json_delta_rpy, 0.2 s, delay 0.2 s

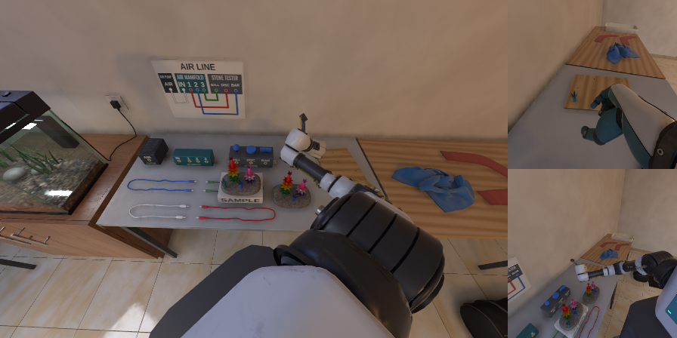R 330 -658 116, 36 -40 -84, -74 -67 0, 26, tips 15 18 124, 15 76 125, 7 43 74, -10 40 66, -21 39 60. Base. Head -40 51. Camera 54 -55 705, 48 -40 -78, -64 -77 0

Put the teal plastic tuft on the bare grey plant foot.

{"arm": {"position": {"x": -11.7, "y": -33.1, "z": -14.6}, "rotation": {"roll": 0.6, "pitch": 0.3, "yaw": 3.7}}}
